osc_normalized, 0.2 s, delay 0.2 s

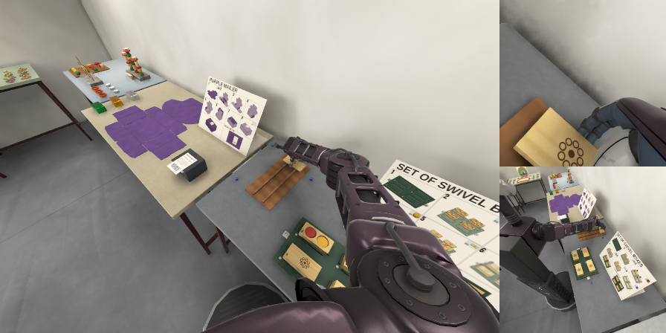R 584 -431 26, 0 0 -100, 45 -89 0, 46, tips 13 10 105, 20 68 105, 6 68 105, -8 34 52, -17 33 47. Base. Camera 125 -29 645, 62 -22 -76, -33 -94 0

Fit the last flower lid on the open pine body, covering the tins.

[-0.003, 0.004, 0.068, 0.000, 0.000, 0.000, 0.20, -0.003, -0.055, 0.006, 0.004, 0.026, 0.000, 0.003, 0.025, 0.007, 0.000, 0.000, 0.000, -0.002, 0.006, -0.008, 0.000, 0.000, 0.000]
